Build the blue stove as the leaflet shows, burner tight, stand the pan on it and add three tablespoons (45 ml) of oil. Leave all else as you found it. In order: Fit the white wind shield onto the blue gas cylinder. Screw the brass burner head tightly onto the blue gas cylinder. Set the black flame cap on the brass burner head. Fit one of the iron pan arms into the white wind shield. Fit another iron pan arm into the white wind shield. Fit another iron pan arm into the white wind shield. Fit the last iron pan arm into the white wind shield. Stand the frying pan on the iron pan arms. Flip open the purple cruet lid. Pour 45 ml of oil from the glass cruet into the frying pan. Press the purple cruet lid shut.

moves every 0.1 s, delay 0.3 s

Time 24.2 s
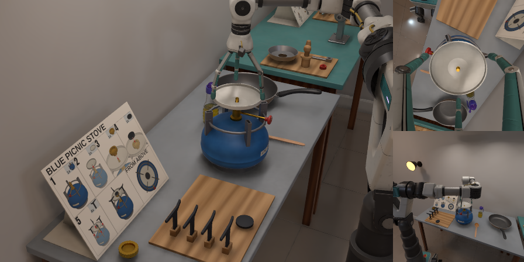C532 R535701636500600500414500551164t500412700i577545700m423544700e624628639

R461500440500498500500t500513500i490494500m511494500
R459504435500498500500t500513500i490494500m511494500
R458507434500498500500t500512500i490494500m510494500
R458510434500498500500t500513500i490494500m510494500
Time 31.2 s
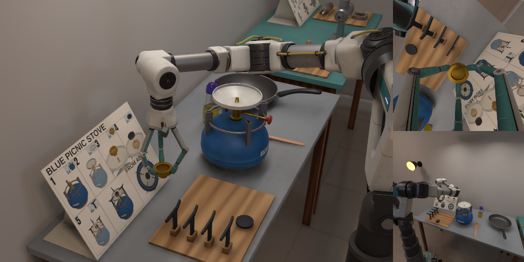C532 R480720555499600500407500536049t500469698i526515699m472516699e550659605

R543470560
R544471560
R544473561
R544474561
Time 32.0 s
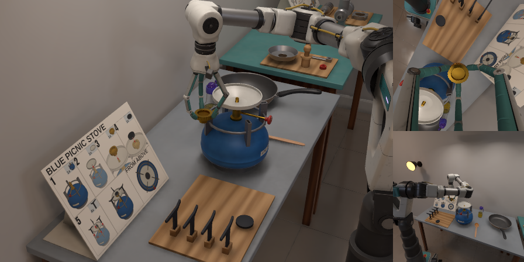C532 R509700597500600500407500536049t500469698i526515699m472516699e586645633

R545490562
R542496558
R534505547
R525513533
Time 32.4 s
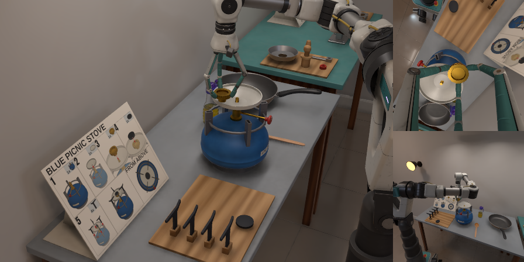C532 R524694619500600499407500536049t500469698i526515699m472516699e607636639

R514517518
R506516507
R502510500
R501504498
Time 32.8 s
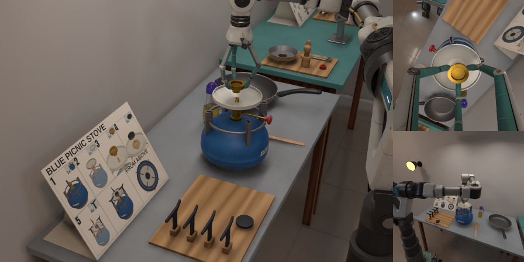C532 R535697635500600499407500536049t500469698i526515699m472516699e623629640

hold
hold
hold
hold
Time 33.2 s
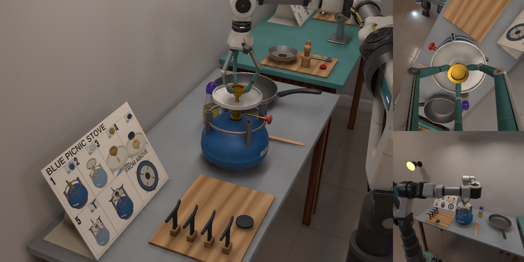C532 R536701636500600500407500536049t500469698i526515699m472516699e625628639

R500498498
hold
Rm524482491
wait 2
R500499498
R500502498
R500504498
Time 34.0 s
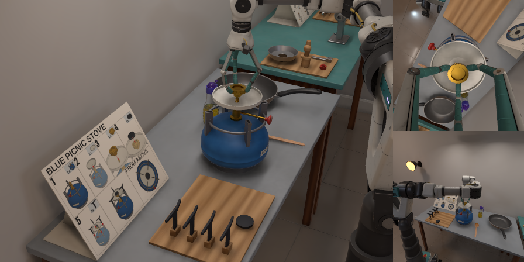C532 R536701636500600500407500536049t500469698i526515699m471516699e625628639

R501505499
R501505499
R501505499
R501504499
R501504498
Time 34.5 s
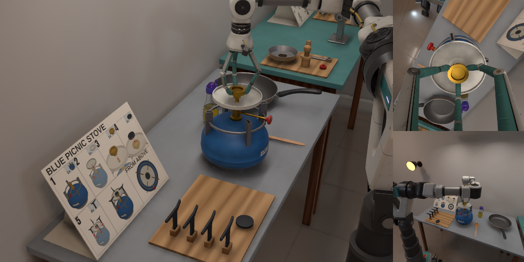C532 R535702636500600500407500536049t500469698i526515699m471516699e624628639

R501503498
R501502498t499518496i480487494m525483491
hold
hold
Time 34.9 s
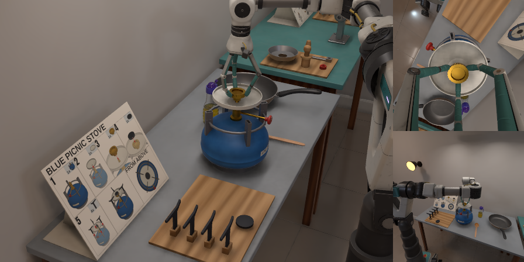C532 R535705636500600500407500536049t500469698i526515699m471515699e624629639

R500499498500524500500
R500499498500549500500
R501499498500568500500
R501499498500573500500
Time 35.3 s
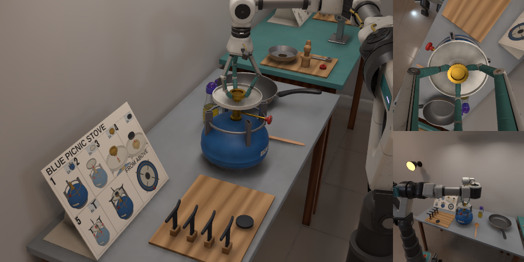C532 R536705636500600500407500537049t500469699i526515699m471515699e624629639

R501499498500574500500
R501499498500574500500
R501499497500575500500
R501499497500575500500
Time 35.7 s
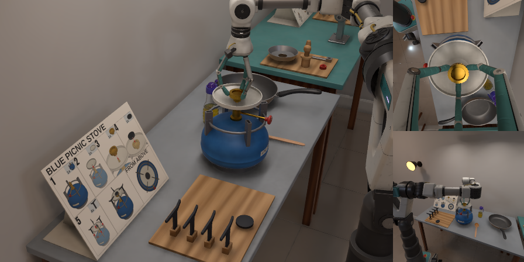C532 R535705636500600500458500591049t500469699i526515699m472516699e624629639

R501499497500575500500
R501499497500574500500
R501499497500574500500
R500499497500575500500
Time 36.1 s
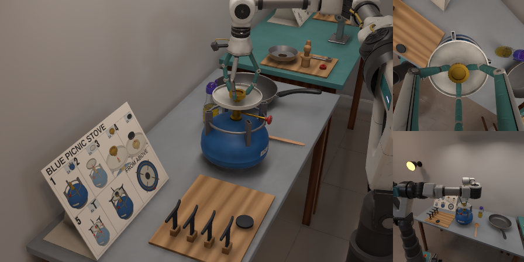C532 R535705637500600500544500590049t500470699i527515699m473517699e624629639

R500499497500575500500t499518495i478488493m523480491
R500499497500575500500
R500499497500574500500
R500499497500574500500t499518496i477489493
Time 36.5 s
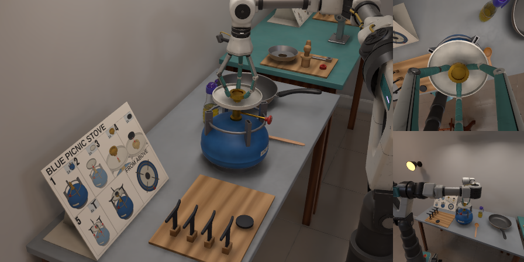C532 R536705637500600500597500524049t500469699i528514699m473517699e624628639

R500499497500575500500
R500499497500575501500
R500499497500575501500
R500499497500574500500
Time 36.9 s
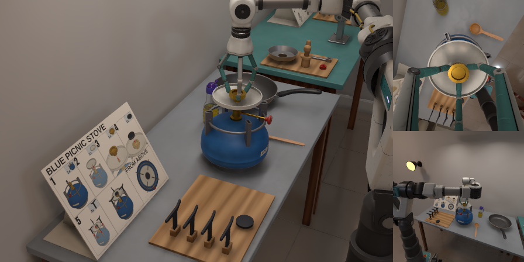C532 R536705637500600500580500440049t500469698i528514699m474517699e624628639

R499499497500574500500i477491493m521480491
R499499497500574500500
R499499497500575500500
R499499498500575501500
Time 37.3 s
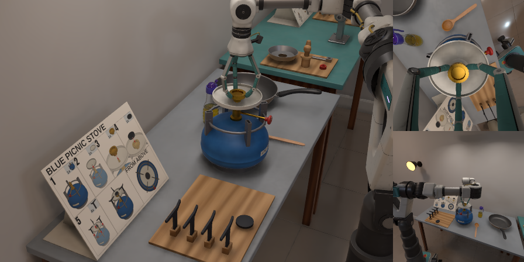C532 R536706636500600500505500400049t500468699i527514699m473516698e625628639

R499499498500575501500
R500498498500571501500
R500499498499550500500
R500499499499526500500t499519495i480490494m524483492
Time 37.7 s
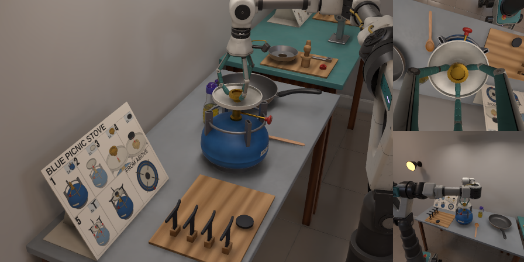C532 R536706636501600500426501433049t500468699i526514698m472514698e624629639

hold
hold
hold
Rt499514497i486492496m519487494
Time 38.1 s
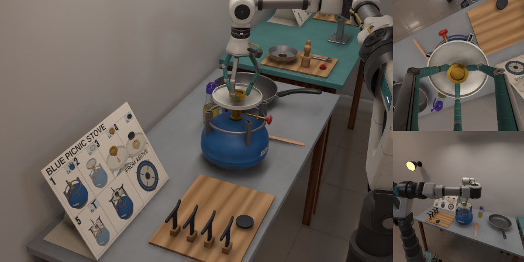C532 R536706636501600500402501481049t500468699i525515698m471514698e624629639

Rt500505499i495497499m506496499
Rt500499500i500501500m499500500
Rt500499500i501501500m499501500
Rt500499500i501501500m499501500
Rt500498500i502501500m498501500
Rt500498500i502501500
Rt500498500
R501498498501497500500t500499500i503502500m499501500
R501498498500476500500i503502501m500502501
R501498498500453501500t500499501i503502501m500502501
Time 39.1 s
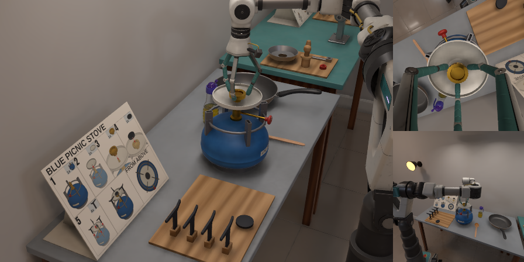C532 R535706636500600499402500482057t500464699i529516699m468516699e624628639

R501499499500435501500m500502501
R501499499500429501500m500501500
R500498499500427500500
R500498498500427500500
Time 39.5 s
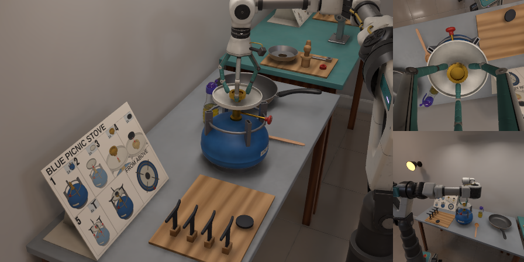C532 R535706636500600499413500451062t500462699i532518699m467518700e624628639

R500499499500426500500
R501499499500426501500
R501499499500426501500
R501498499500427501500
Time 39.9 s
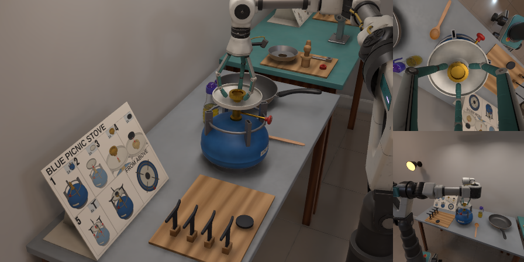C532 R535706636500600499480499402062t500462700i532518700m467519699e624628639

R501498498500427500500
R501498498500427500500
R501499498500426500500
R501499499499426501500
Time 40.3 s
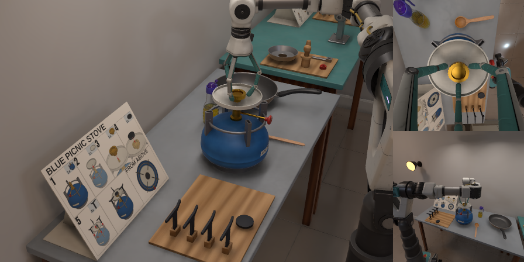C532 R535706636500600499562499422062t500462700i532518700m467519699e624628639

R501499499499426501500
R500498499499427501500
R500498498500427501500
R500498498500426501500
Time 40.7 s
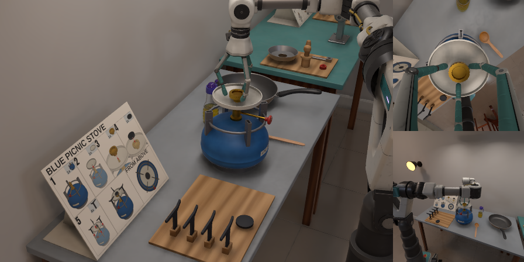C532 R535706636501600499600499497062t500462700i532518700m467519699e624629639

R501499498500426501500
R501499498500426501500
R501499499500427500500
R501498499500431500500t500503500i498499500m502499500
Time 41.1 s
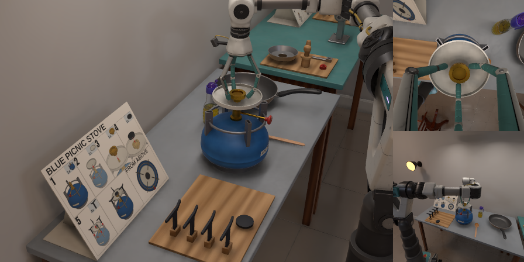C532 R535706636501600499566500575062t500462700i532518700m467519699e624629639

R501498499500451500500t500509500i493496500m507496500
R501498498500474500500t500502500i498499500m502499500
R501498498500491500500t500506498i492495498m509495498
Rt500512496i483490495m518491495
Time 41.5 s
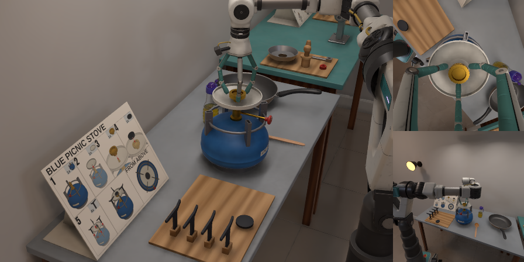C532 R535706636501600500489500599059t500464700i531518700m468518700e624629639

R500499498t500520494i474484491m527485491
R500498498500504501500
R500498498500524500500t500517496
R500498498500548500500m526486492
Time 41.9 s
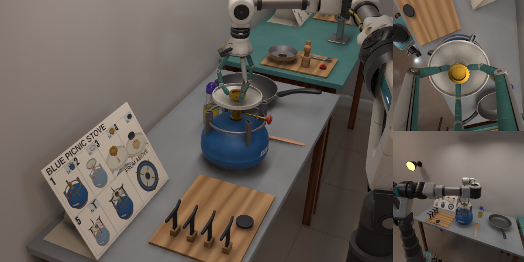C532 R536706636502600500474501597050t500470698i527517699m471516699e624629639

R500498498500565500500
R500498498501572500500
R501498498501573500500
R501498498500574499500
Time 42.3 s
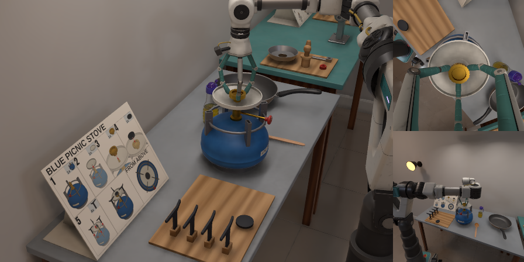C532 R536706636501600499508500600050t500470698i527517699m472516699e624629639

R501498498500574500500
R501498498500574500500
R501498498501573500500i473486492m524484492
R501498498500573499500
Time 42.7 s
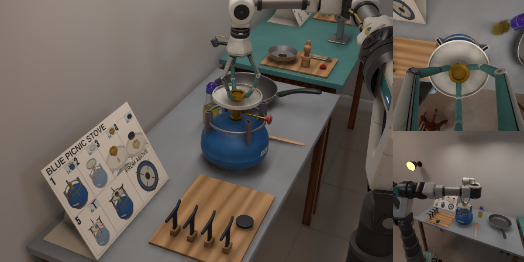C532 R535706636501600499581500559049t500470698i528516699m473516699e624629639

R501498498500574499500
R501498497500574499500
R501498497500574499500i472487491m522485492
R501498497500573500500
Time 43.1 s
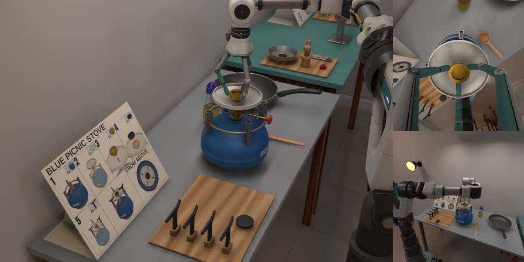C532 R535706636501600499597499477049t500470698i528516699m474516699e624628639

R501498497500574500500
R501498497501574499500
R500498497500574499500
R500498496500573499500
